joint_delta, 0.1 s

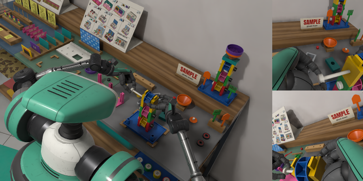R joints 62 58 -51 121 70 -31 81, 530 -27 212, -1 92 -38, 100 1 -1, 35, tips 15 13 124, 15 82 126, 6 44 67, -10 41 60, -22 41 54. L joints 64 60 -41 121 72 -59 65, 532 105 199, 0 -65 -76, -100 1 -1, 8, tips 16 -30 124, 15 -62 125, 7 -45 62, -10 -43 56, -22 -42 50. Torso joints 174. Base. Camera -264 -451 1079, 61 41 -67, 62 -77 10

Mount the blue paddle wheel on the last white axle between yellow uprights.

R481501494498488517494485t500505500i501496500m500500500r500500500l500500500 L500500500500500500500492t502489497i502511497m500500500r500500500l500500500 B500500500
